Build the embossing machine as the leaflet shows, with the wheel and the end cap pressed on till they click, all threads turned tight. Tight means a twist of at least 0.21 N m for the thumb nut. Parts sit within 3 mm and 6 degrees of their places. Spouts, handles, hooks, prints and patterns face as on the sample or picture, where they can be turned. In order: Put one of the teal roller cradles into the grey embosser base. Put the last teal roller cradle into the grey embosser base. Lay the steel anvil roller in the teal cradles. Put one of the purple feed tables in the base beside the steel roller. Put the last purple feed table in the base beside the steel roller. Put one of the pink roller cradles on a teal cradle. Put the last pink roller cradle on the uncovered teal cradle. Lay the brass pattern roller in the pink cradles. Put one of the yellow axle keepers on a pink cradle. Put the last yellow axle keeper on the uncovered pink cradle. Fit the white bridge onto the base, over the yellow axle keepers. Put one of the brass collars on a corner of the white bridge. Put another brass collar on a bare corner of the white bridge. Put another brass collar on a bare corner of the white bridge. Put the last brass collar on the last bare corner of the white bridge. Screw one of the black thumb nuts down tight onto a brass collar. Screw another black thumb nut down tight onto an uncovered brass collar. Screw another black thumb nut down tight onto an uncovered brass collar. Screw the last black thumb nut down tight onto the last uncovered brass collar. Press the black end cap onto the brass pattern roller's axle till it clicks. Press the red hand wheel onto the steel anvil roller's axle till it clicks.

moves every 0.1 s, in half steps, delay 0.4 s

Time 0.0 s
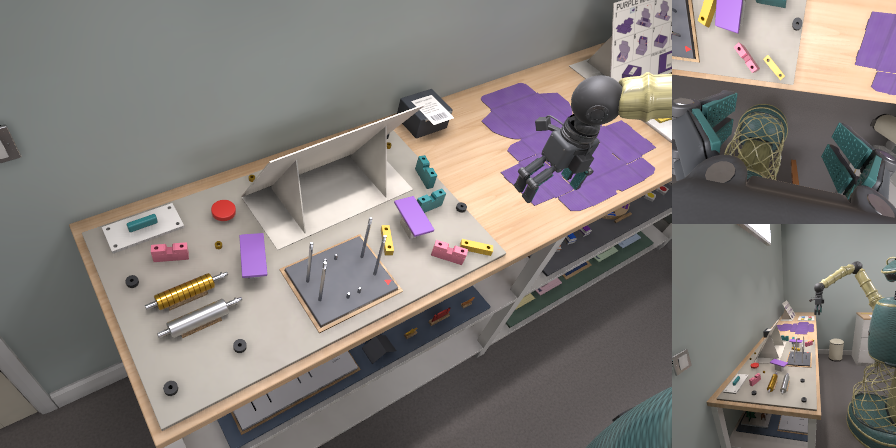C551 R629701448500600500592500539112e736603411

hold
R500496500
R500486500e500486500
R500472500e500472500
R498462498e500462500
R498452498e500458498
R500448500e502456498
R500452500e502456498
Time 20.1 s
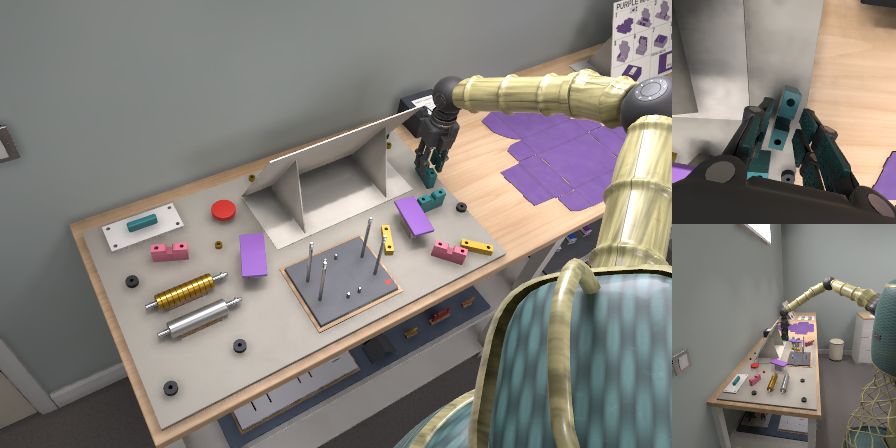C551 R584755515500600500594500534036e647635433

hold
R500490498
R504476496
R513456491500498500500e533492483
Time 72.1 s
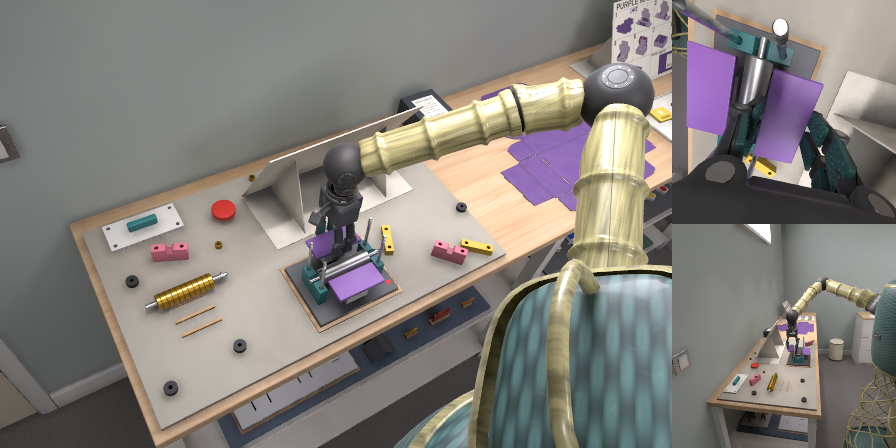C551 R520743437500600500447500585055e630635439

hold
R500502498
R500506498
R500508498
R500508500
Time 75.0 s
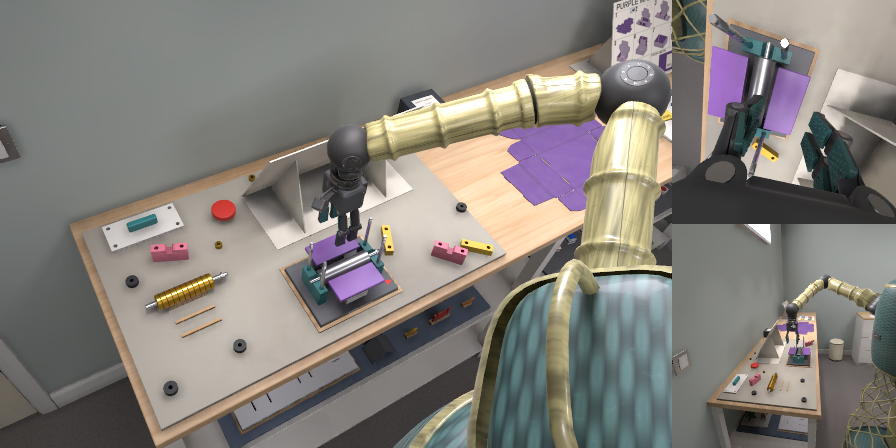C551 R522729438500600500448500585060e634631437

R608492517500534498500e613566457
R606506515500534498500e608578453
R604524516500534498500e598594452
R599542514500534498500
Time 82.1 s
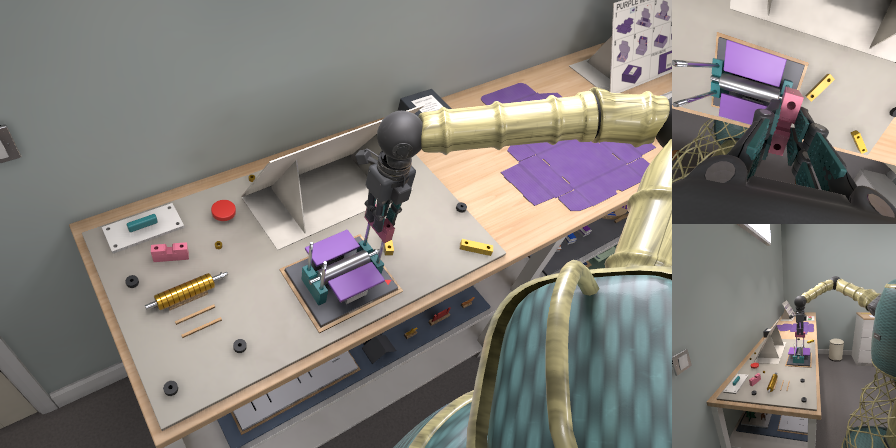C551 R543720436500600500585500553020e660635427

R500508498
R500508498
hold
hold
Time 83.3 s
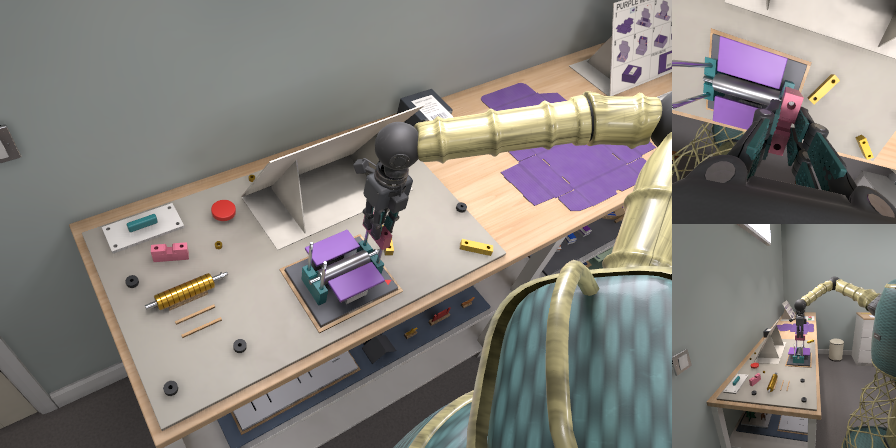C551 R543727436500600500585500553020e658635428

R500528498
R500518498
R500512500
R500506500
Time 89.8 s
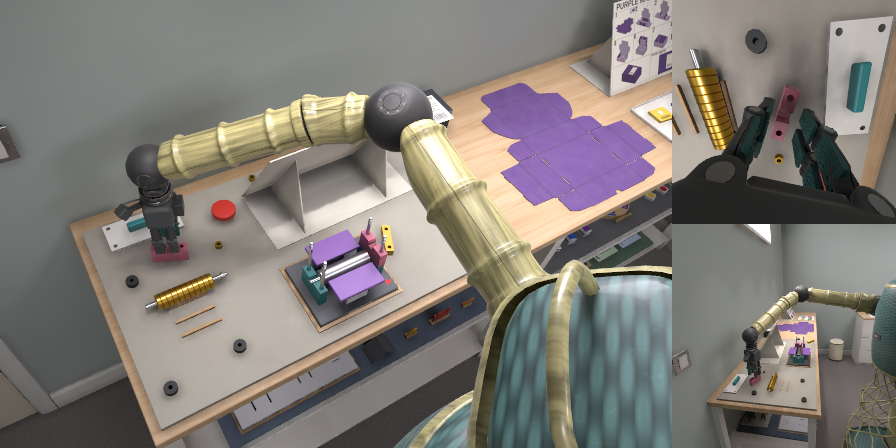C551 R427752435500600500482500598036e539648431

hold
R500500498
R500500500500500500473
R500500500
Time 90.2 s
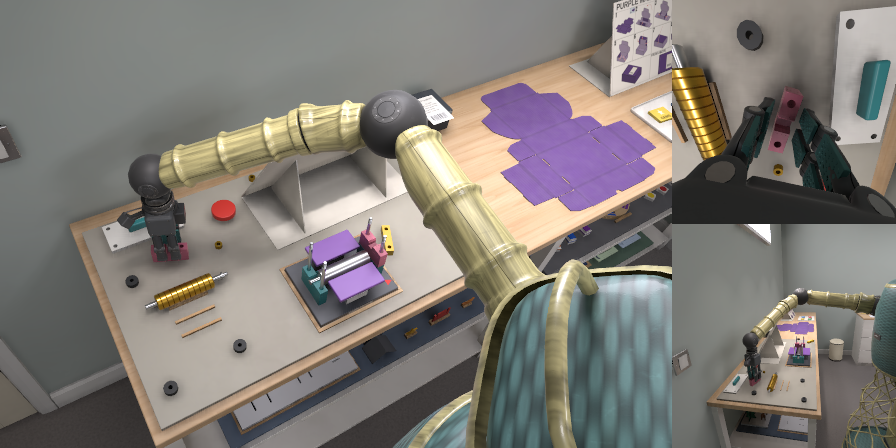C551 R427758435500600500482500598036e538653432

hold
hold
R502494498
R502484498
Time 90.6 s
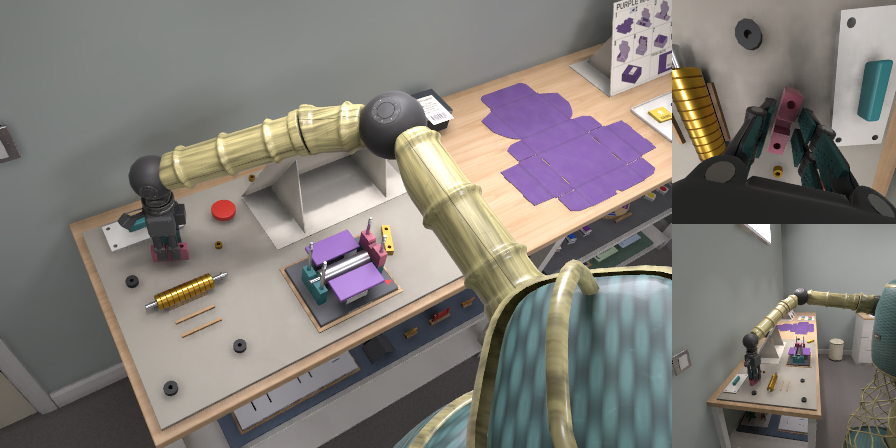C551 R427759435500600500482500598024e538653432

R514472497500506500500
R532464493500514500500
R553456490500522500500e554456518
R571448484498530500500e568448520
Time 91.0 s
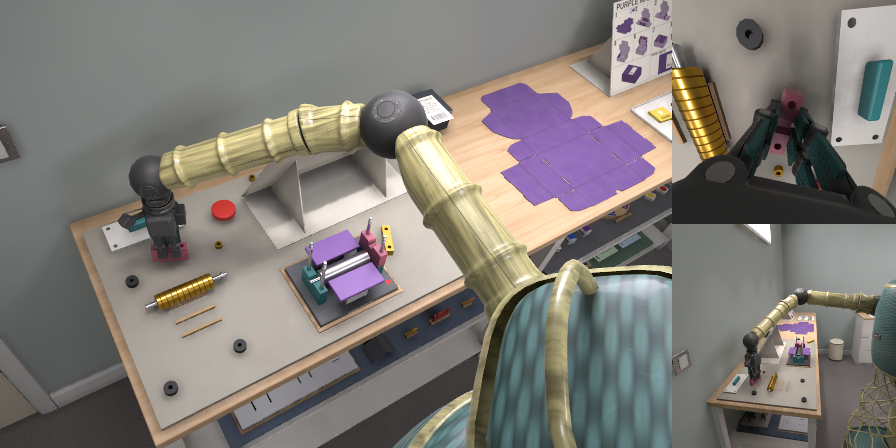C551 R428758435500600500482500598020e538653432

R581444481498534500500e578442520
R585442481498536498500e580442516
R585442481498536498500e579444512
R585442481498536498500e581444507
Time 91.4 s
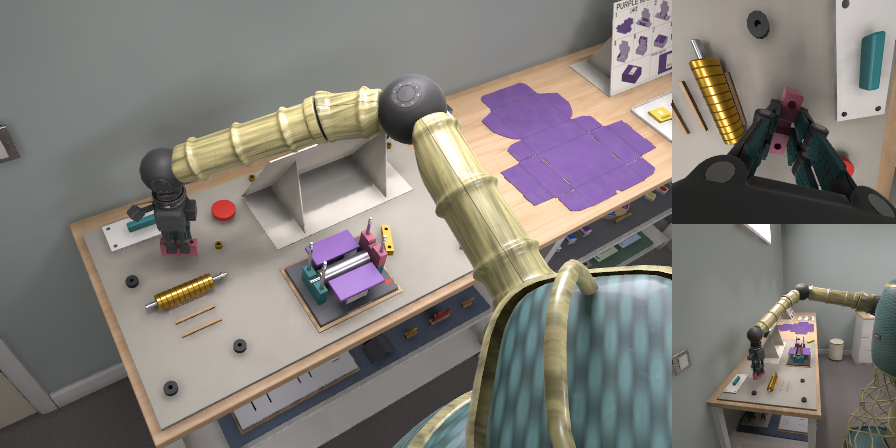C551 R436750433499600501495499600020e545645434

R587440481500536498500e581446503
R587440481500538498500e582448499
R585442481498538498500e584452497
R585442481498536498500e586456495
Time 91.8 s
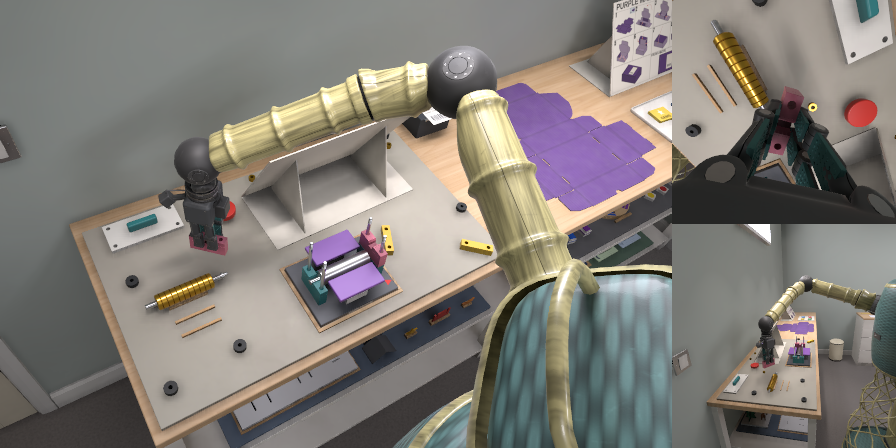C551 R454738429499600500522500598020e562632437

R587444481500536498500e588458491
R587446479500536498500e589462489
R589456479498536498500e589470489
R591470480498536498500e589478489
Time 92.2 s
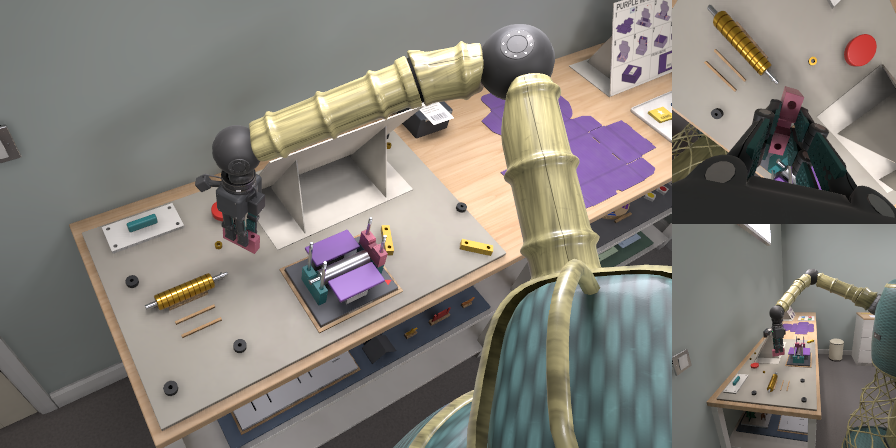C551 R473725425499600500548500588020e581621437

R587482481498534498500e585488489
R579492483500528498500e575496490
R565500485500522498500
R549508488500518498500
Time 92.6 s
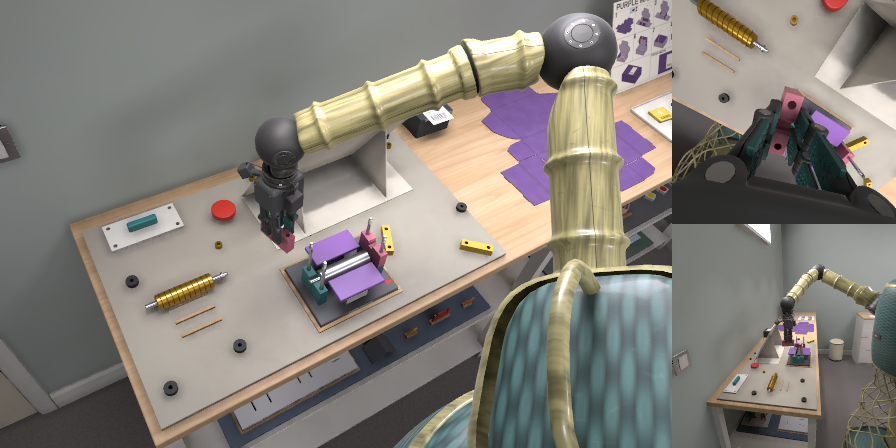C551 R493715420499600500570501572020e601612435

R532512493500512498500
R514514497
R504512498
hold
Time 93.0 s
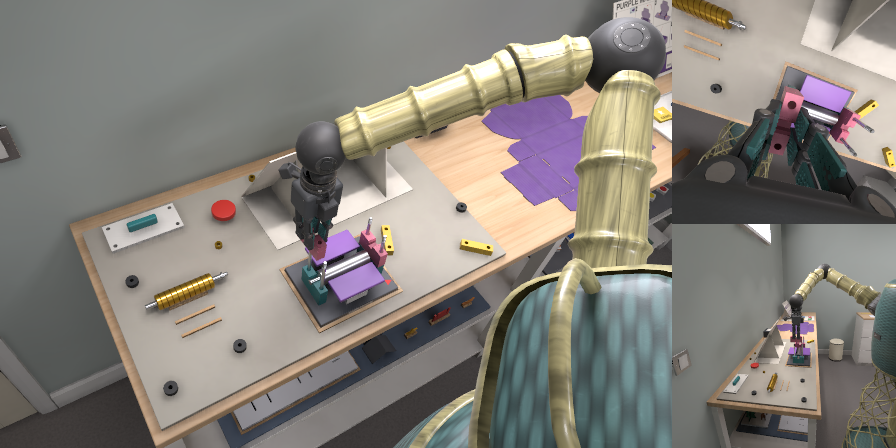C551 R508714417499600500583501556020e618611433

hold
hold
hold
hold
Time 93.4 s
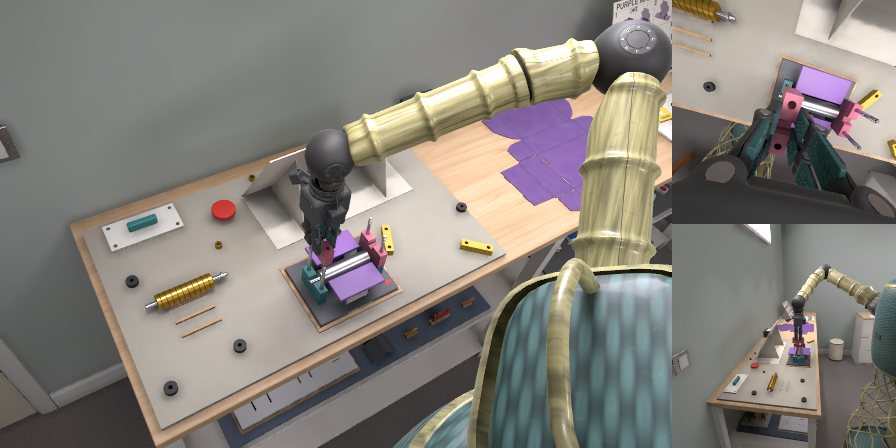C551 R512717416500600500585500553020e621612432

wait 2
R498500500
R498504500
R500508500
R500508500500502500500
R500508498
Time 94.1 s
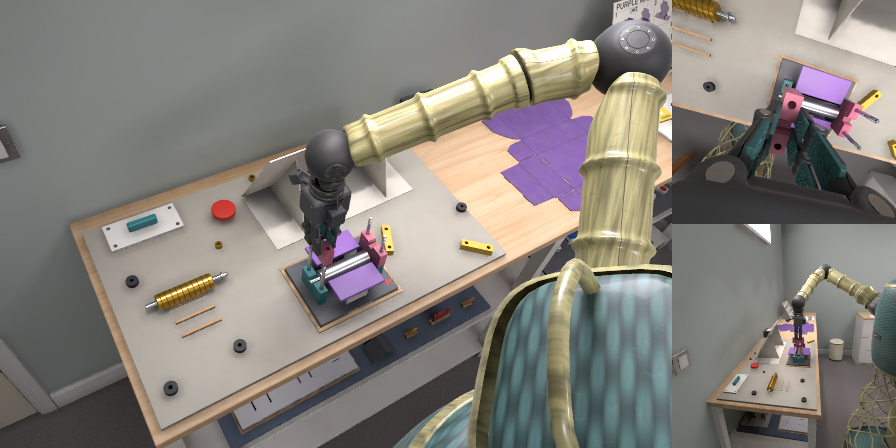C551 R512717416500600500585500553020e621612432

R500510498e498510504
R498510498
R498510500
R500510500
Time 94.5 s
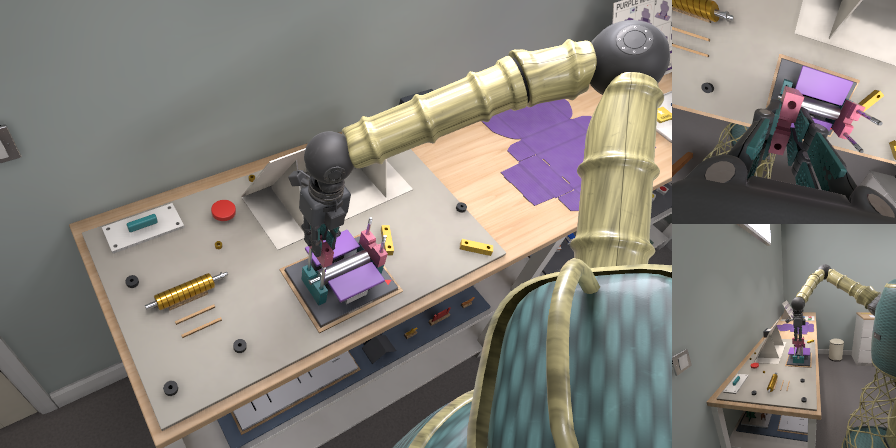C551 R511718417500600500585500553020e620612433

R500510498
R500508498
R498508500
R498508500
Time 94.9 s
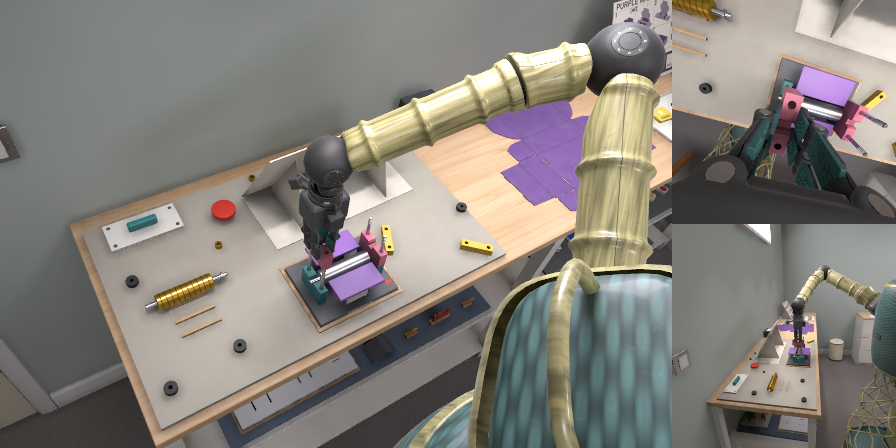C551 R511721417500600500585500553020e620613433

R500508498
R500508498
R498500500
hold
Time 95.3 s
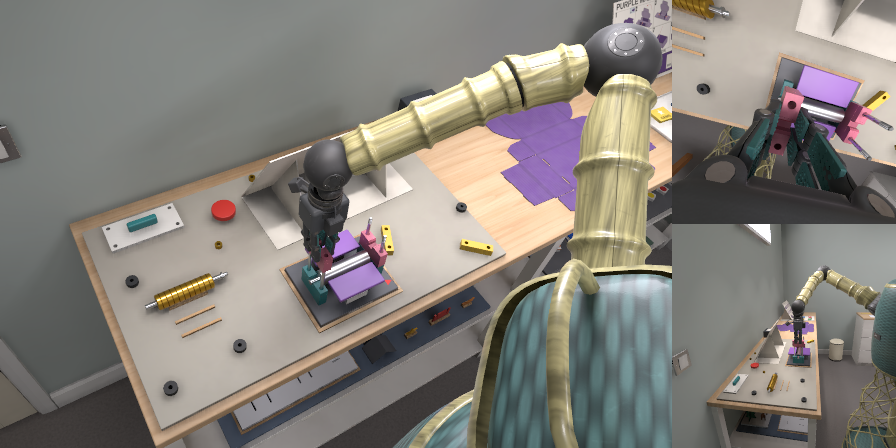C551 R511723417500600500585500553020e619614434

hold
hold
hold
hold
hold
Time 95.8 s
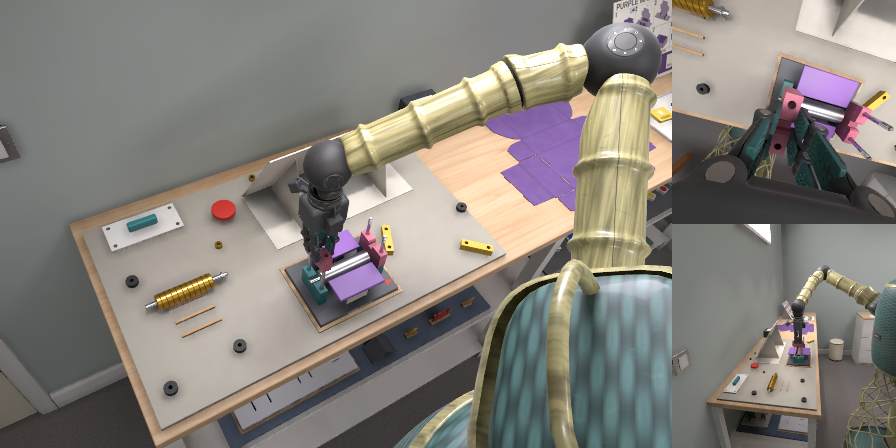C551 R511723417500600500585500553020e619614434

R500500498
R500500498502500500500
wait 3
R500504498
R500506498
R500508498
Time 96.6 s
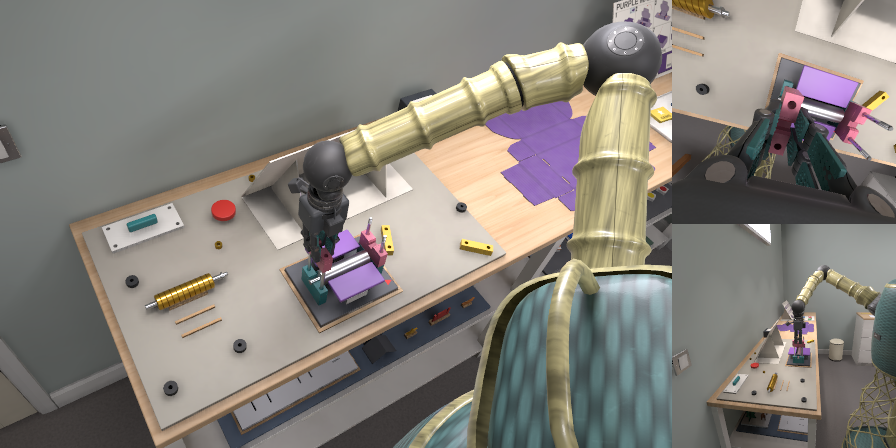C551 R511723416500600501585499553020e618613434

R500510498
R500500500
hold
hold
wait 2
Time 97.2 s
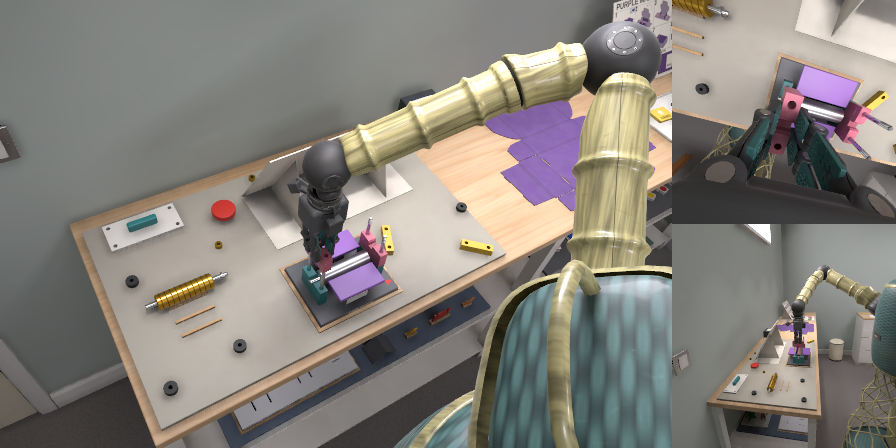C551 R511723416501600501585499553020e618613434

hold
R500500498
R500500498502498498500
R500498498
R500498498502500498500
hold
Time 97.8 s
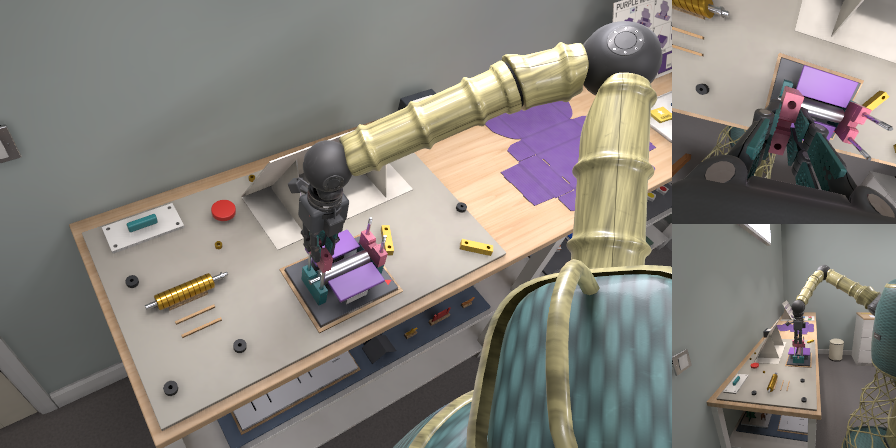C551 R511723416500600501585499553020e618613433

R500502498
R500504500
R500506500
R500504498
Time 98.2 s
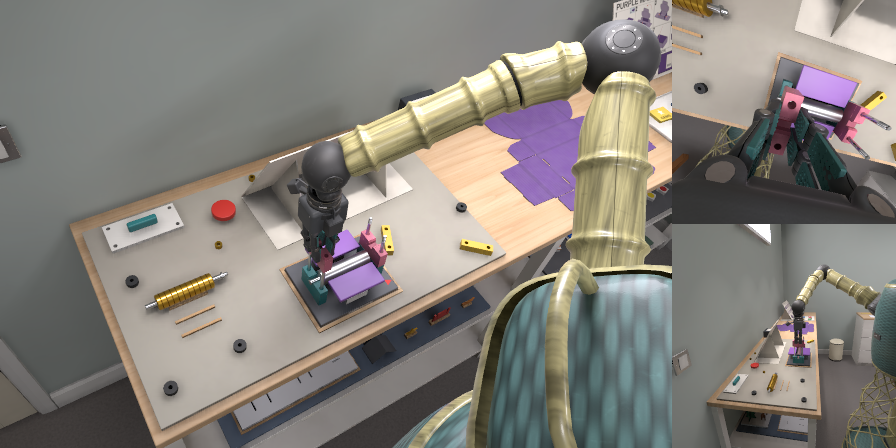C551 R512723416502600502585498553020e617612433

R500502498
hold
hold
R500508500
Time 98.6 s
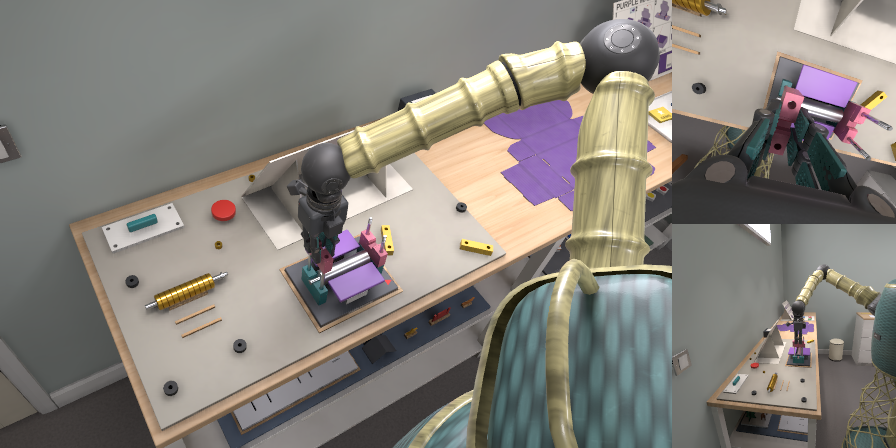C551 R512724416502600502585498553020e617613433

R500518500
R500536500
R500550500e481522514
R500556500e479528516
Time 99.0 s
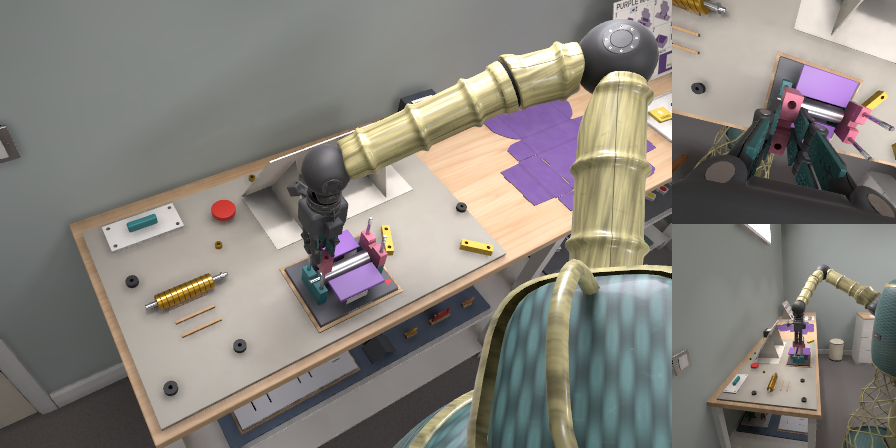C551 R512724416502600502585498553020e617613433

R500554500e479524512
R500544498e483518509
R500530498
R500518500
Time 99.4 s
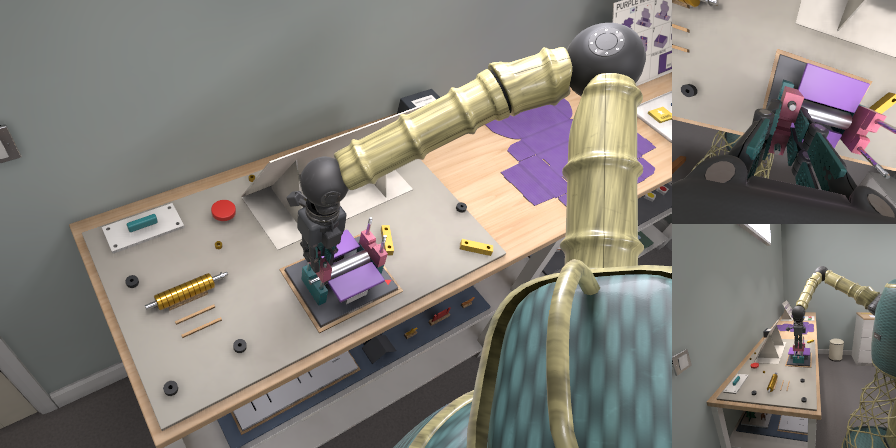C551 R512733416502600502585498553020e614615435

R500512500
hold
R502502498
hold
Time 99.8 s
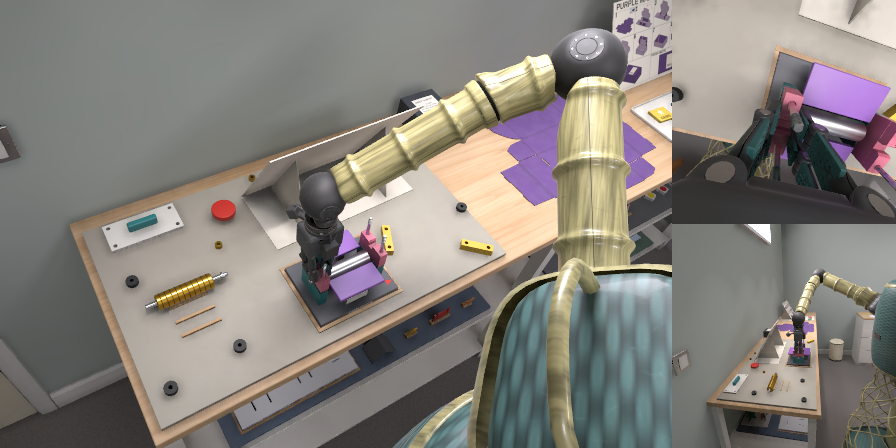C551 R512742416502600502585498553020e610620438

hold
R500500500
hold
hold
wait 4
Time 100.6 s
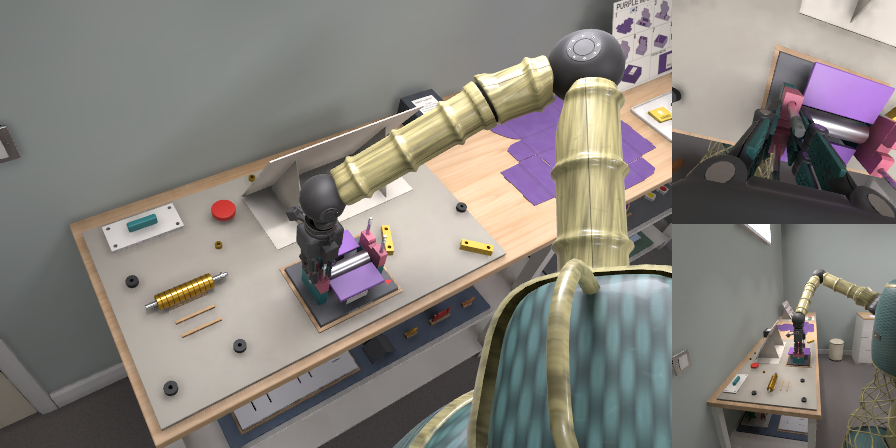C551 R512743416502600501585498553020e609620438

hold
R500500500500500500512
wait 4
R500494498
R500484498
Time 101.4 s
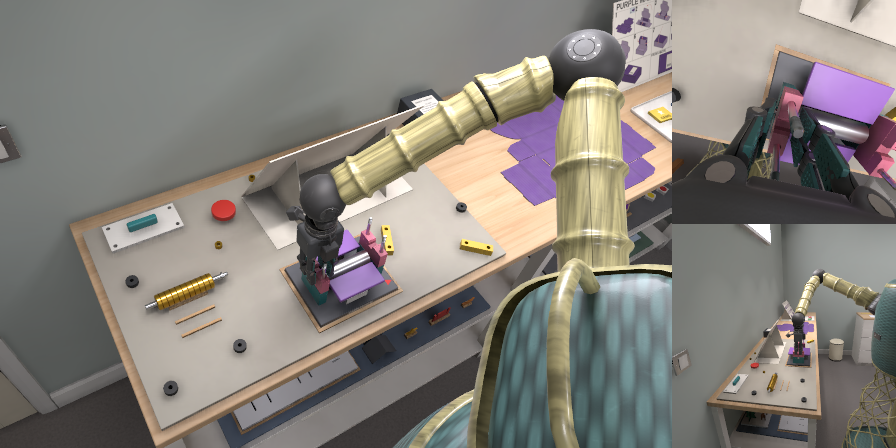C551 R512743416502600501585498553032e609620438

R500464498
R498442498500500500520e521478488
R494428499500496500500e523476486
R486422497500490500500e515470485
R472432496500484500500e495474488
R459448495500476498500e475480492
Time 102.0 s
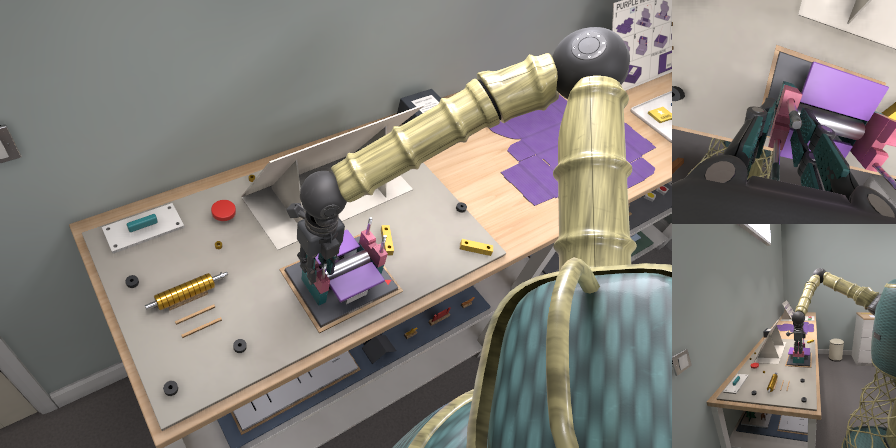C551 R512739416502600501585498553032e611618437

R449462494500470498500e462488497
R443468495500466500500
R441478495500464500500
R441490495500462500500
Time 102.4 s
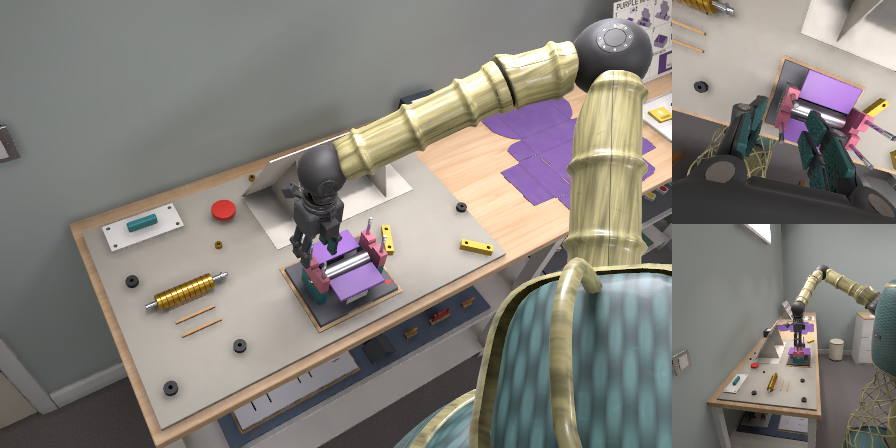C551 R509723416501600502581498559052e614612434

R439504493498462500500e446512506
R441518493498464502500e445520509
R443528495500464502500e441522509
R441534495500464502500e439526509
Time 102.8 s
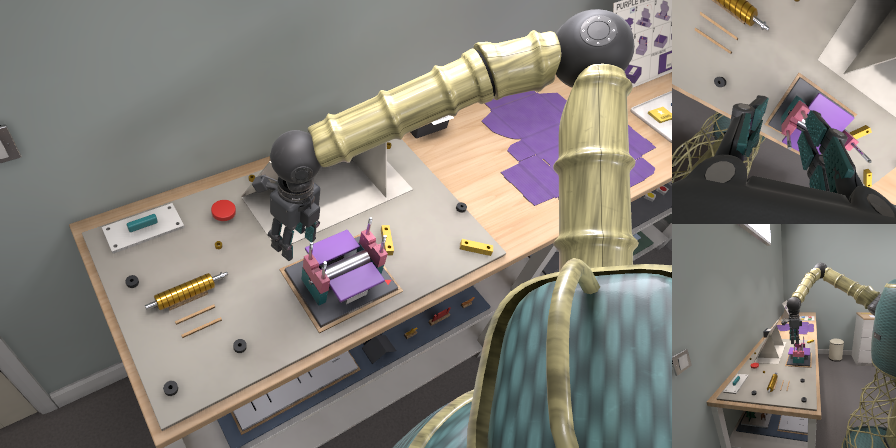C551 R497716415502600502563497577052e604610433

R441538495500464500500e438530507
R441538495500464500500
R443538495500464502500
R443536493500464502500
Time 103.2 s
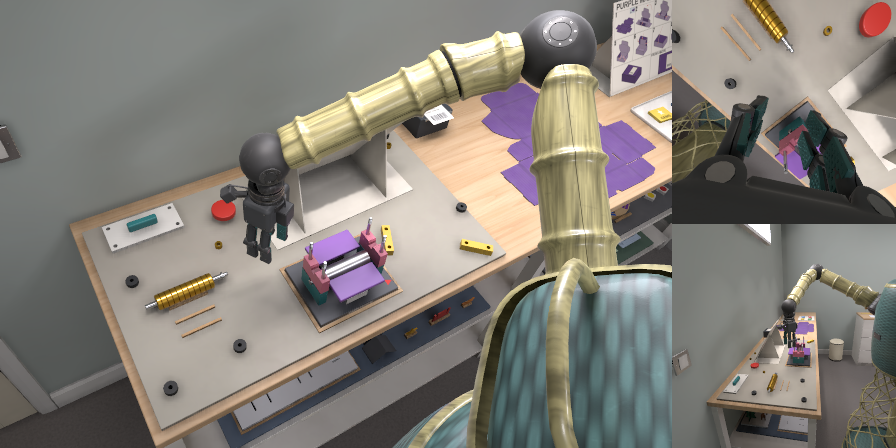C551 R484719414501600501539498592052e591613435

R443536493500462500500e442536503
R441536495500462500500
R443540495500464500500
R443538495500464502500
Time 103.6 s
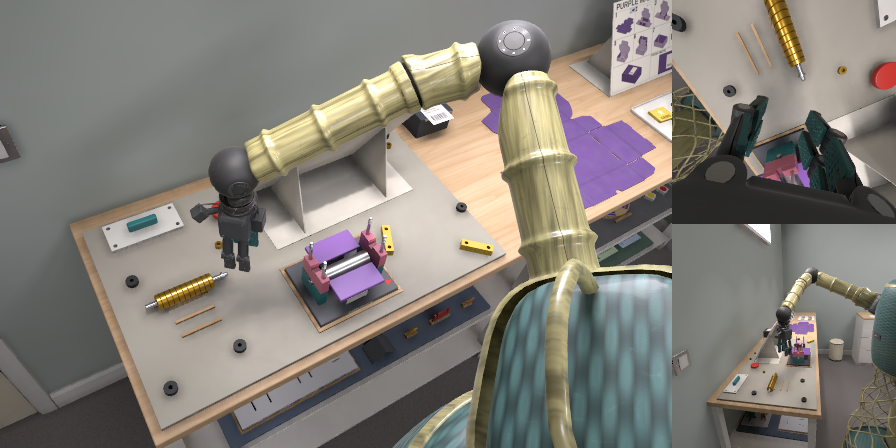C551 R471728413501600501512499599052e577619436

R443536493500464502500e450540496
R443534495500466500500
R450534496500468500500
R457528495500472502500
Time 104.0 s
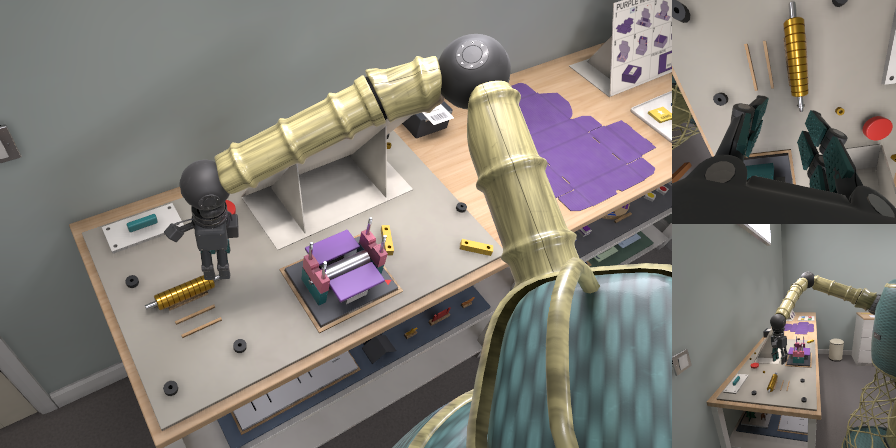C551 R458736412501600501484499599052e564627436

R467526495500478502500
R476526496500484500500e478528498
R486526499500492500500
R494522500
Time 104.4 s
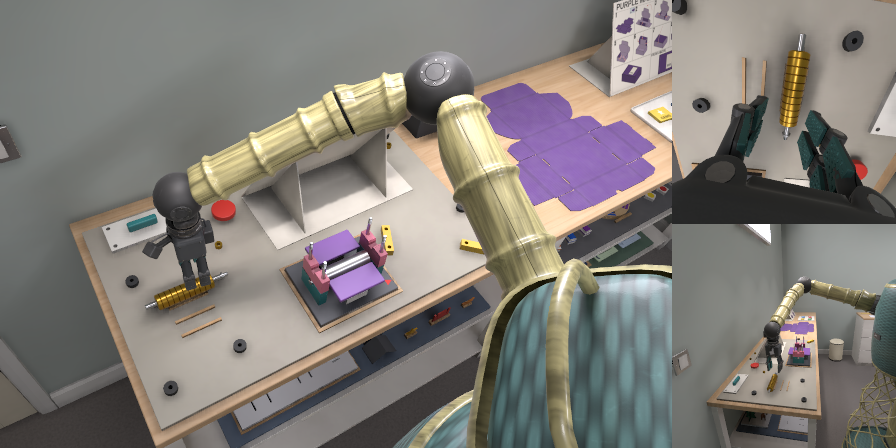C551 R446744411501600500458500591052e552635434

R498512500
hold
hold
hold
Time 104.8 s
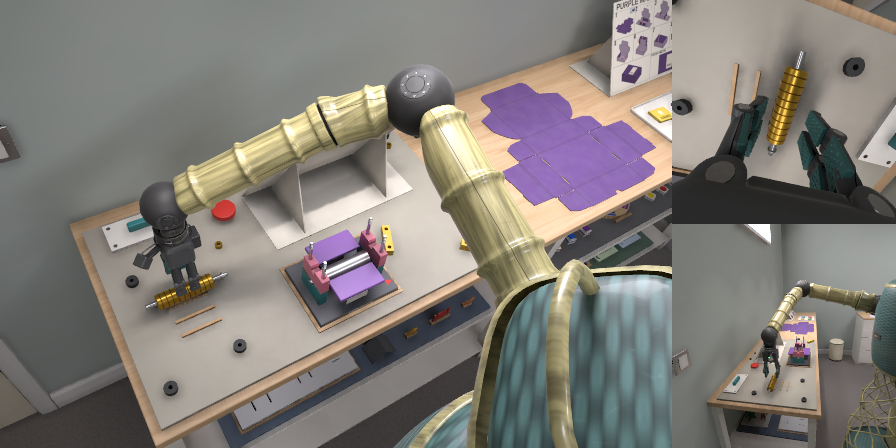C551 R441750410501600500447500585052e546641433

hold
R500506498
R500516498500498500500
R500528500
R500534500
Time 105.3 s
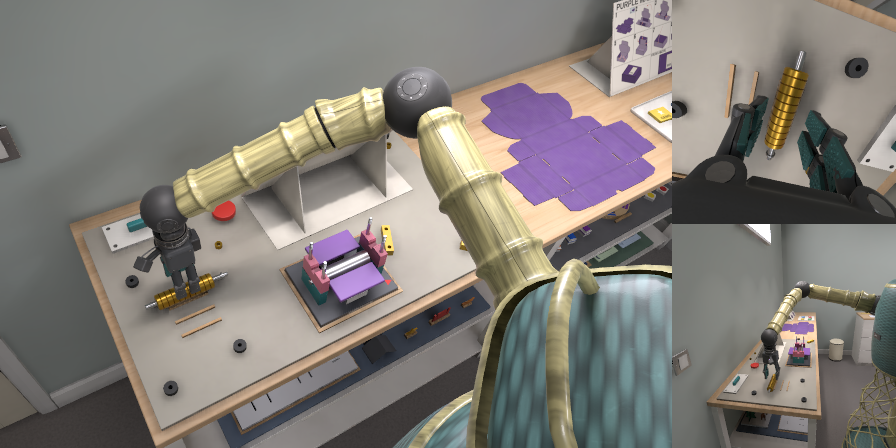C551 R440752410501600500447500585052e546641433

R502536500e498524504
R500532500500500502500
R500524500
R500516498
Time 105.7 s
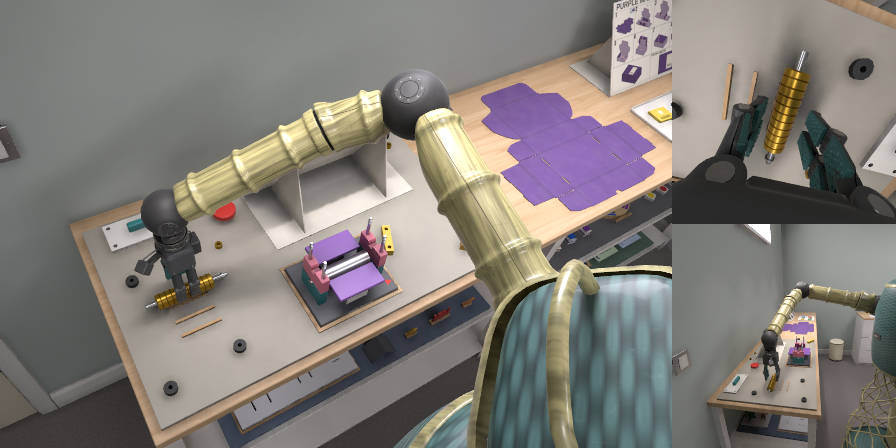C551 R440755410501600500447500585052e545643433

hold
R500502500
R500500500500500500472
hold
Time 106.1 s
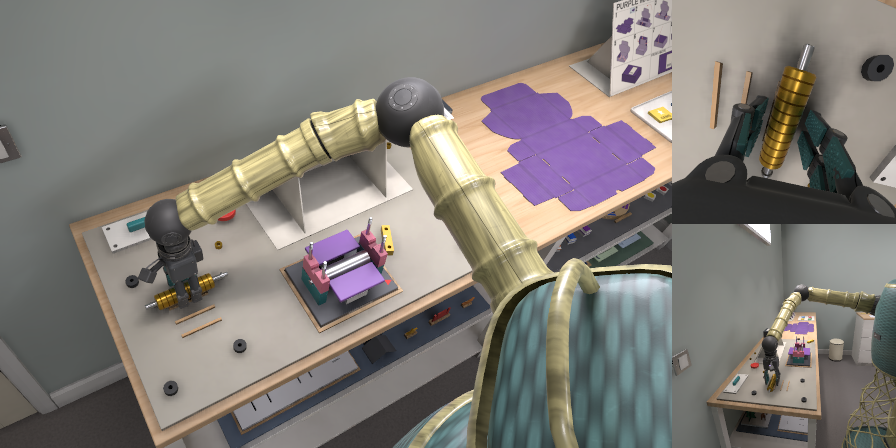C551 R440762410500600500447500585052e544647434

hold
hold
R502498500
R502490500
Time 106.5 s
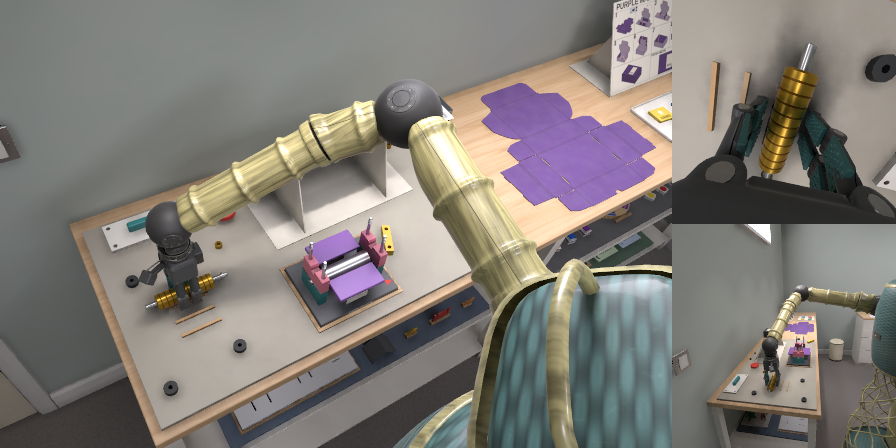C551 R440763410500600500447500585050e543648434

R504476500
R512452501e525474506
R528436504e539466511
R549422508e561452515
